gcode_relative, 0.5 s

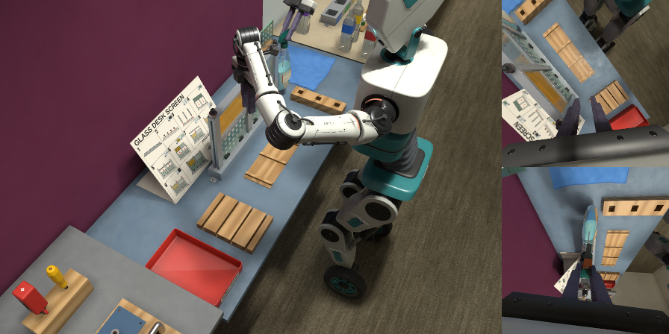R 561 -234 1037, 11 65 -75, -99 17 1, 20. L 440 290 1119, 0 0 -100, -87 50 0, 26. Base. Camera -97 1227 2108, 32 -56 -77, -87 -49 -1

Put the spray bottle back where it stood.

T1 G91 G1 X82.7 Y-2.2 Z0.3 A0.0 B-0.1 C-20.5 S0.0
